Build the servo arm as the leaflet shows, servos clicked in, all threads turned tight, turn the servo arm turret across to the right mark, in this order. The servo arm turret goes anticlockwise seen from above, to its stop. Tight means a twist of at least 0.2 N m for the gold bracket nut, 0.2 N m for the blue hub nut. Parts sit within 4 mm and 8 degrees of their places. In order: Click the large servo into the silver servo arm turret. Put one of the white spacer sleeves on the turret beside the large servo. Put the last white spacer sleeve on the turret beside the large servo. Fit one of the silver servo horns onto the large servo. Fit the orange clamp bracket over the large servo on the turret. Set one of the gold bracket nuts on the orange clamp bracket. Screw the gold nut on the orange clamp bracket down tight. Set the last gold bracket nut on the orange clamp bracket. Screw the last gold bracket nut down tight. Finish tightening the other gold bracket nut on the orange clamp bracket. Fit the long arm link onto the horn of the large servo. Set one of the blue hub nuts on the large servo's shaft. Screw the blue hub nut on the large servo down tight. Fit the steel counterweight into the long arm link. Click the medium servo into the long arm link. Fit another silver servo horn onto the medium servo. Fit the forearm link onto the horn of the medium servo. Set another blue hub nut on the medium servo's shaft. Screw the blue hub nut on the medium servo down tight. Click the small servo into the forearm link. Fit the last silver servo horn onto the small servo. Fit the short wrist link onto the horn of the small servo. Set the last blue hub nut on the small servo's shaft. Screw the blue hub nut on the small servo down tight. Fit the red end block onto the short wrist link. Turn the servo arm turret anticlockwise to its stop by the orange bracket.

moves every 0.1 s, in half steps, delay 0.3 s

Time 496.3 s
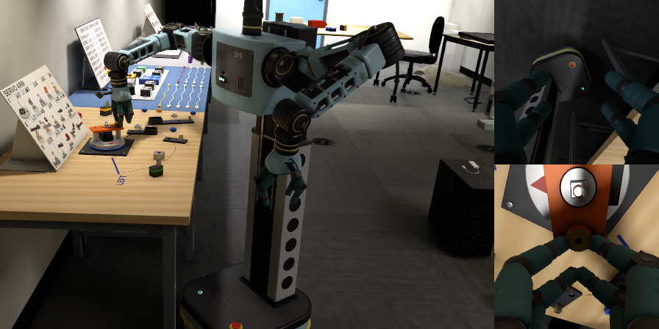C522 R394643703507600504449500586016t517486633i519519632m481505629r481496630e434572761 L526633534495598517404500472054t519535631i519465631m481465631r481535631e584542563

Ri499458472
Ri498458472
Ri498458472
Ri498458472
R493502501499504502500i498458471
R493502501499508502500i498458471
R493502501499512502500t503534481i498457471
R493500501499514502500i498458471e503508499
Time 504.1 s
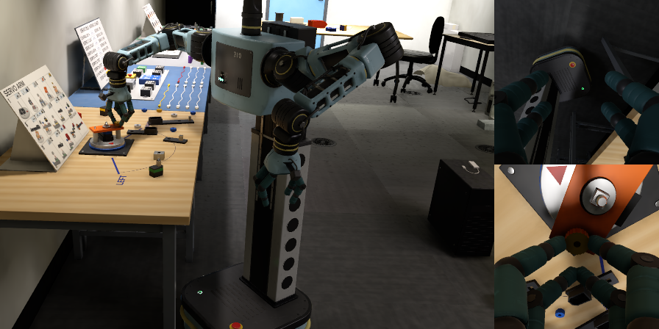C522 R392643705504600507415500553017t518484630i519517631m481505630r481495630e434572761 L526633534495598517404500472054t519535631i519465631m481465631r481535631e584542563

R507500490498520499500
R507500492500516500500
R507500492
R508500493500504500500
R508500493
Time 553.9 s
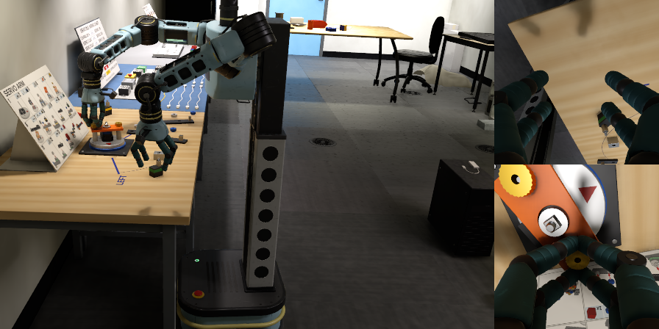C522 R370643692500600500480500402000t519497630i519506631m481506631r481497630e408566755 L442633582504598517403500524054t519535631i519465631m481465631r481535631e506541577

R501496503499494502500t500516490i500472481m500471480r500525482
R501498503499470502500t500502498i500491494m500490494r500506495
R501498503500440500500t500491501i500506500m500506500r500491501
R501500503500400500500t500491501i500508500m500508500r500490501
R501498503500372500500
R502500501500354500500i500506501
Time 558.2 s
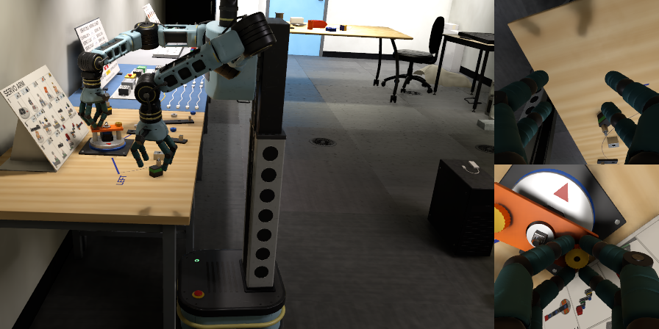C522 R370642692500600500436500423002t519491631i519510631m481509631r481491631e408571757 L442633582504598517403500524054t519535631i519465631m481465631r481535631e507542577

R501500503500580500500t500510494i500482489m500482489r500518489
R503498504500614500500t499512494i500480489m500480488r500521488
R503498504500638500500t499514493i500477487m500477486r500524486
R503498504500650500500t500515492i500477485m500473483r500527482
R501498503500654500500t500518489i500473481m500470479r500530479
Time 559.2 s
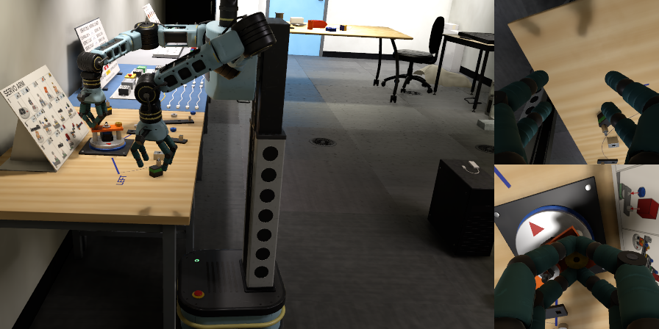C522 R370642691500600500406500533000t519495629i519504629m481505630r481495630e408571756 L442633582504598517403500524054t519535631i519465631m481465631r481535631e507542577

R501500503500654500500
R501500503499654502500
R502498501499656502500t499523485
R502498501499656502500
R501498503500656500500
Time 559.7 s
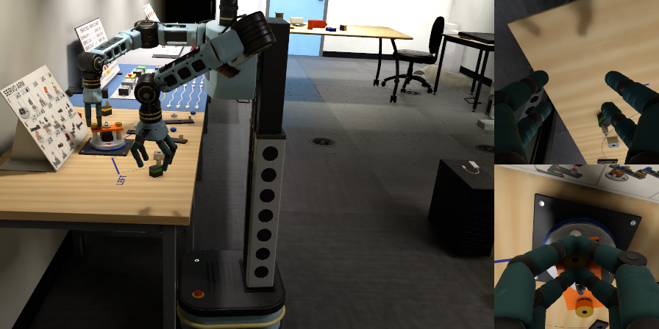C522 R370643692500600500476500597000t519495629i519504629m481505630r481496630e408570756 L442633582504598517403500524054t519535631i519465631m481465631r481535631e506541577

R501500503500656500500
R499500502500656500500e499492493
R499500502500656500500
R499498502499656502500
R500500504499656502500i500466473
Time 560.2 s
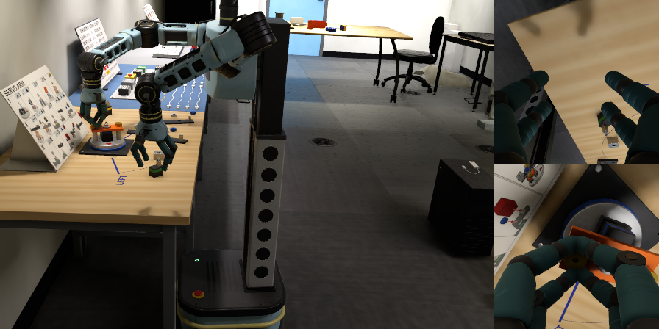C522 R370643692500600500575500566000t519496629i519504629m481505630r481497629e408569756 L442633582504598517403500524054t519535631i519465631m481465631r481535631e506541577

R500500504500656500500m500465472
R500500504498656499500
R501500503498656499500
R503500504500656500500e501490494
R503500504500644500500m500463471
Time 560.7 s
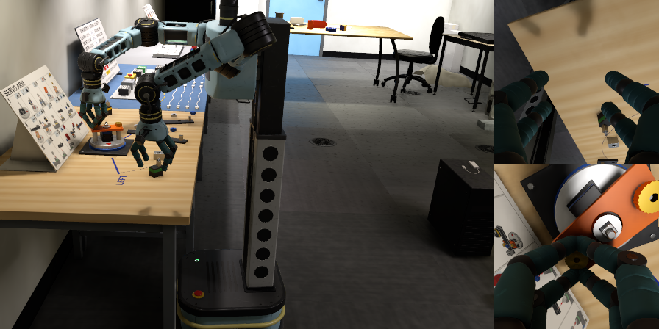C522 R370643691500600500588501453000t519496629i519505630m481506630r481498629e408568755 L442633582504598517403500524054t519535631i519465631m481465631r481535631e506541577

R501498503500626500500
R501498503500592500500
R501498503499554502500
hold
R501500503500508500500
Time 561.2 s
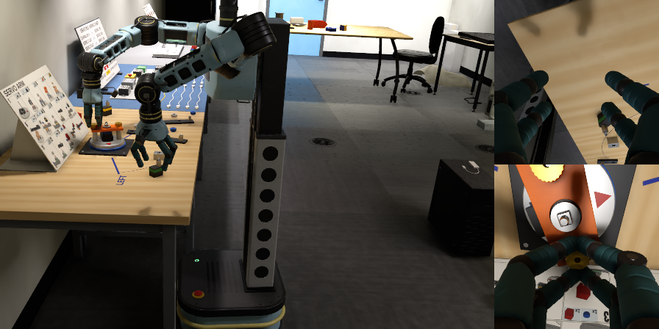C522 R370643692500600500512500401000t519496629i519505630m481507631r481498629e408566755 L442633582504598517403500524054t519535631i519465631m481465631r481535631e507542577

hold
hold
hold
R501498503i500466473r500532474
R501496503499494502500t500516491i500474482m500471480r500524483
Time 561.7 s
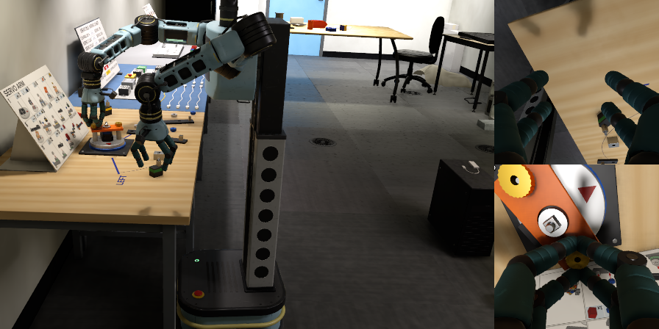C522 R370643692500600501480501402000t519496629i519505630m481507631r481498629e408566754 L442633582504598517403500524054t519535631i519465631m481465631r481535631e507542577

R501498503499470502500t500502498i500493495m500490494r500505496
R501500503500440500500t500492502i500507501m500505500r500490502
R501500503500402500500t499491502i500509501m500507500r500489502
R502500501500372500500
R502500501500354500500i500506501
R504500502500348500500t500499500i500502500
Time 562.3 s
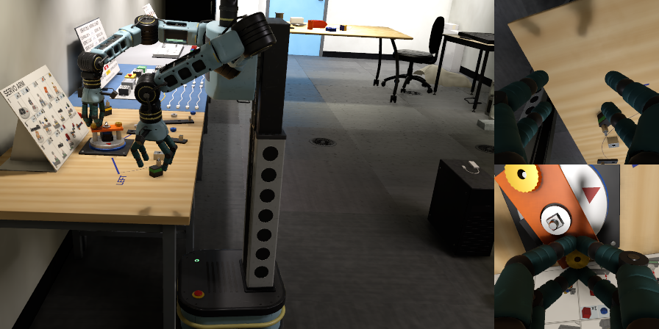C522 R370643692500600500493500400000t519493630i519506630m481508631r481495629e408566755 L442633582504598517403500524054t519535631i519465631m481465631r481535631e507542577

R504498502500346500500i500501500
R503498504500346500500
R501498503500344500500
R501498503502344501500
R504500502502344501500
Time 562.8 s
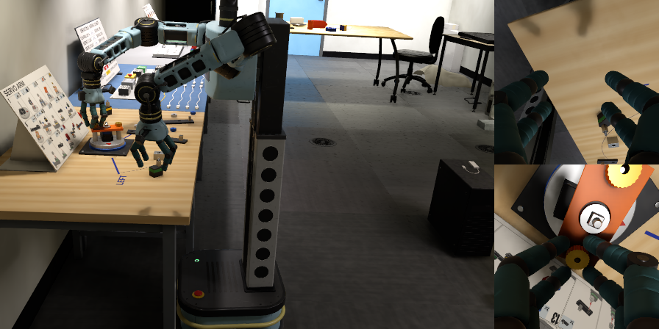C522 R370643691500600500571500430012t518486631i519514631m481514631r481486631e408568755 L442633582504598517403500524054t519535631i519465631m481465631r481535631e507542577

R504500502500344500500
R504500502500344500500
R501498503500346500500e499500497
R501498503500346500500
R501498503500346500500
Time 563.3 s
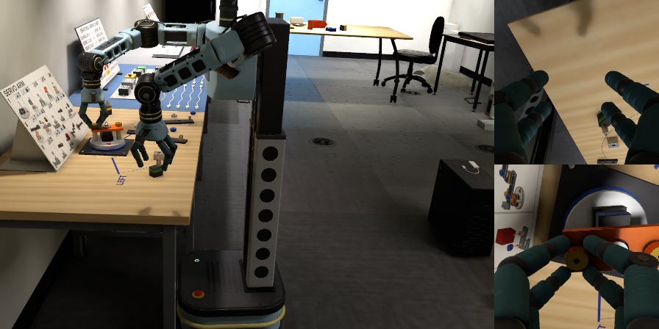C522 R370643692500600500591500542012t518486631i519514631m481514631r481486631e408569756 L442633582504598517403500524054t519535631i519465631m481465631r481535631e507542577

R502498501500344500500
R502500501500344500500
R504500502500344500500
R503500504500344500500
R503498504500344500500
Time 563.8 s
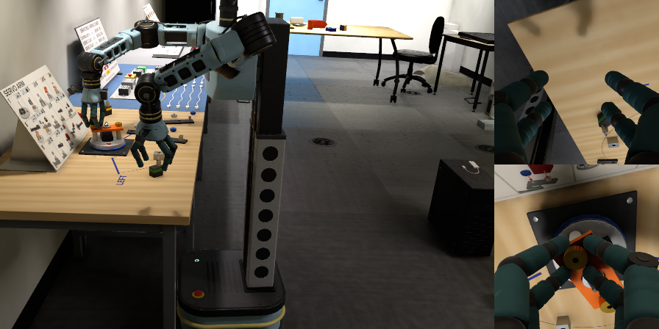C522 R370643692500600500505499600012t518486631i519514631m481514631r481486631e408570756 L442633582504598517403500524054t519535631i519465631m481465631r481535631e507542577

R501498503500344500500
R502498501500344500500
R502500501500346500500
R502500501500346500500
R501500503500348500500
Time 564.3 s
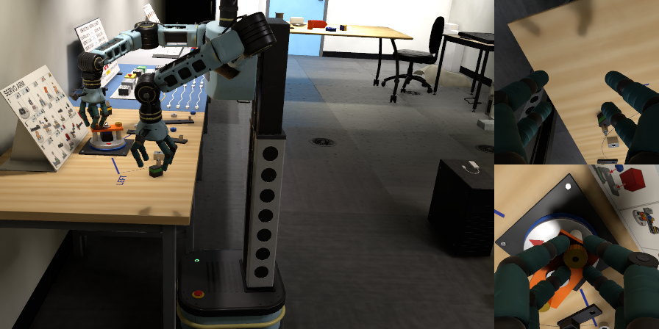C522 R370643692500600500413499549012t518486631i519514631m481514631r481486631e408571756 L442633582504598517403500524054t519535631i519465631m481465631r481535631e507542577

R501498503501364498500
R503498504501388498500
R504498502500426500500
hold
hold
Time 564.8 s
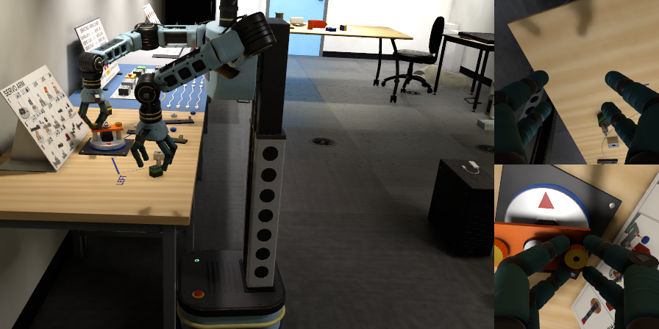C522 R370643692500600500415500447012t518486631i519514631m481514631r481486631e408572757 L442633582504598517403500524054t519535631i519465631m481465631r481535631e507542577

hold
hold
hold
hold
hold
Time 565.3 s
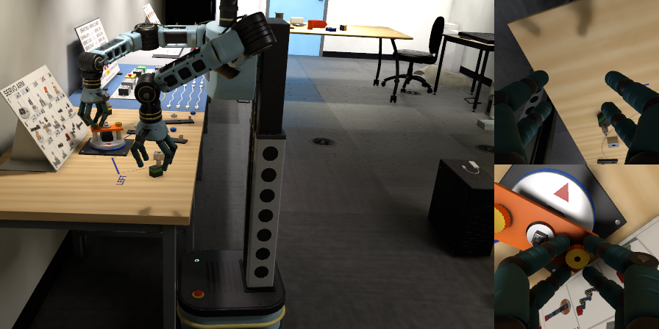C522 R370643692500600500436500423012t518486631i519514631m481514631r481486631e408572757 L442633582504598517403500524054t519535631i519465631m481465631r481535631e507542577

R502500501
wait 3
Rt500505500i500496500m500495500r500505500
hold
Rt500505500i500496500m500495500r500505500
Rt500505500i500496500m500495500r500505500
Rt500505500i500496500m500495500r500505500
Rt500504500i500496500m500496500r500504500
R501498503500504500500i500495500
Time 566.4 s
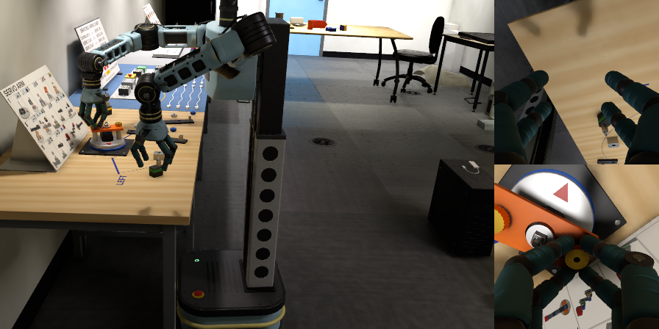C522 R370643691500600500436500423004t518491631i519511631m481510631r481490631e408572757 L442633582504598517403500524054t519535631i519465631m481465631r481535631e507542577

R501498503500528500500t500508496i500489495m500488494r500513494e500492496
R501498503500560500500t500514492i500481489m500480488r500521488
R501498503500600500500t500514493m500480489
R501498503500628500500t500516492i500477487m500476486r500524486
R501498503500646500500t500516491i500476485m500473483r500528482
R501500503500652500500t500519488i500473481m500469479r500531478
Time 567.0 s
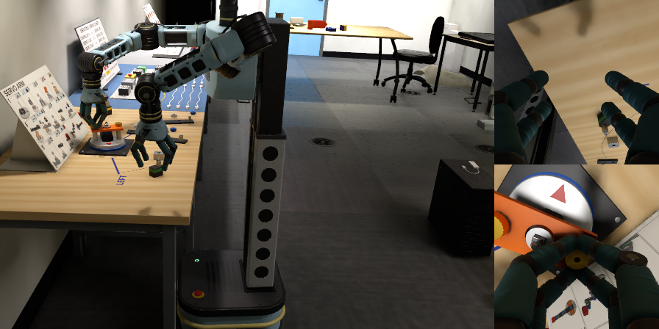C522 R370643691500600500430500428000t519495631i519507631m481506631r481494631e408572756 L442633582504598517403500524054t519535631i519465631m481465631r481535631e506541577

R501500503499654502500t500522486i500469478m500466476r500534475
R501500503499656502500t500524484i500466474m500464472r500536471
R503498504499656502500t500525482i500465472m500463470r500537469
R503498504500656500500e498494495
R503498504500656500500
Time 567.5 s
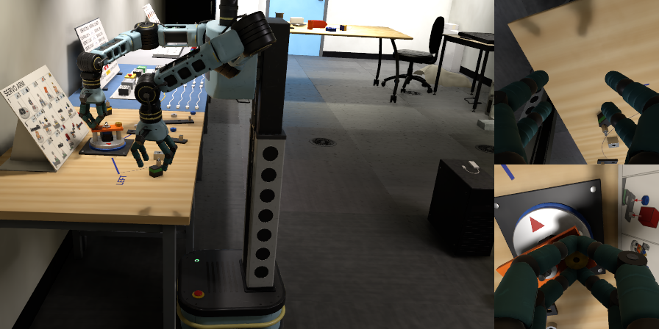C522 R370643691500600500403500522000t519496630i519505630m481505631r481495631e408571756 L442633582504598517403500524054t519535631i519465631m481465631r481535631e506541577

R502498501500656500500
R502498501499656502500
R502500501499656502500
R502500501500656500500
R502500501500656500500
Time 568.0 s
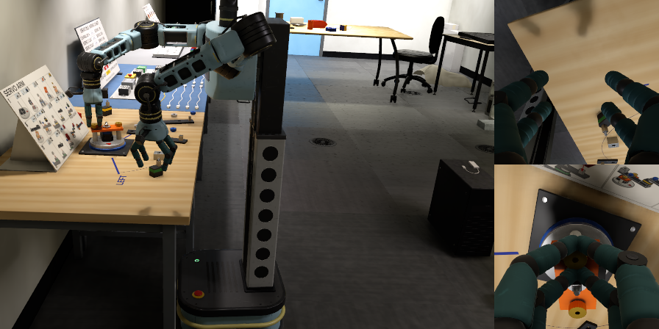C522 R370643692500600500465500594000t519496630i519505630m481505631r481496631e408570756 L442633582504598517403500524054t519535631i519465631m481465631r481535631e507542577

R500500500500656500500e498492495
R499498502500656500500
R501498503500656500500t499524484
R503498504500654500500r500535471
R503500504500654500500
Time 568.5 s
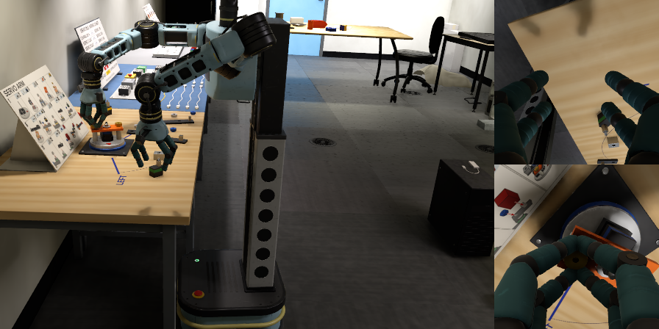C522 R370643691500600500575500566000t519498629i519504630m481505631r481496631e408570756 L442633582504598517403500524054t519535631i519465631m481465631r481535631e507542577

R501500503500656500500
R501500503500656500500
R501500503500656500500e501490494
R501498503500656500500
R501498503500652500500
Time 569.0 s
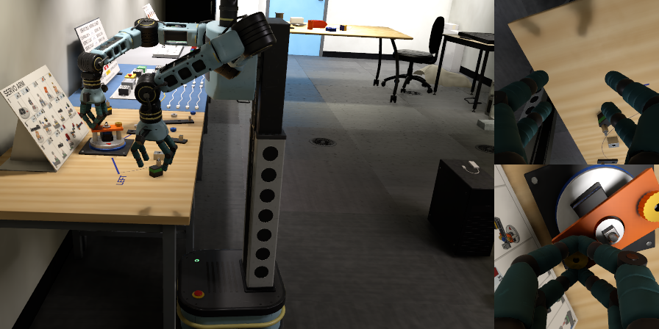C522 R370643691500600500593500463000t519499629i519505630m481505631r481497630e408568755 L442633582504598517403500524054t519535631i519465631m481465631r481535631e507541577

R504498502500636500500
R502500501500612500500t500522485
R502500501500574500500i500464471m500462469
hold
hold
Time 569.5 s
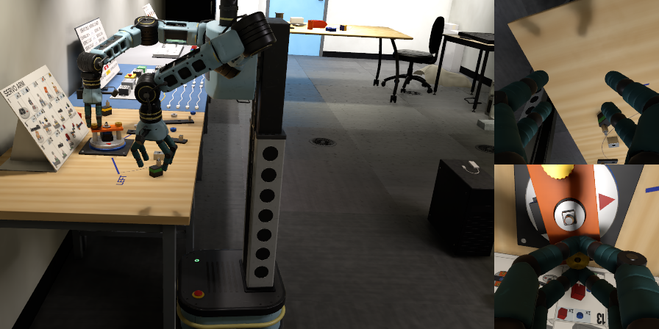C522 R370643692500600500512500401000t519499629i519506631m481506631r481498630e408566754 L442633582504598517403500524054t519535631i519465631m481465631r481535631e507541577

Rt499518489i500468478m500468477r500527480
Rt499515491i500471481m500470480r500524483
hold
R501498503t500512492i500474483m500473482r500521486
R501496503t500498498i500490492m500490492r500504495
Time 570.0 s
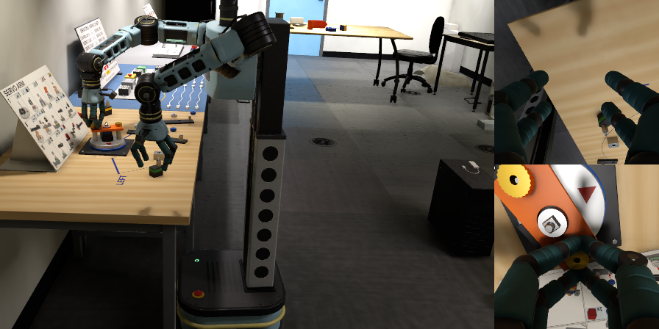C522 R370643691500600501480501402000t519499629i519507631m481506632r481499629e408566754 L442633582504598517403500524054t519535631i519465631m481465631r481535631e507541577

R501490503t500482502i500510499m500510498r500484501
R503478504t500479503i500518500m500517499r500476502
R503474504t500481502
R504480502
R504490502500486500500m500505500r500495500
R502498501500460500500
R501500503500426500500
